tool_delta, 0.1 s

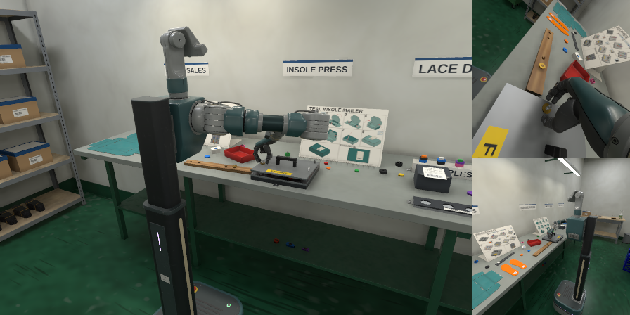R 109 539 1363, 0 100 0, -78 0 62, 32, tips 15 23 124, 24 70 125, 6 70 125, -10 40 63, -22 40 56. Base. Camera 603, -2 35 93, 100 4 0

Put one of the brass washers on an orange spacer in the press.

R500500489500500500499t500501500i500500500m501500500r500500502l500500502 B500500500
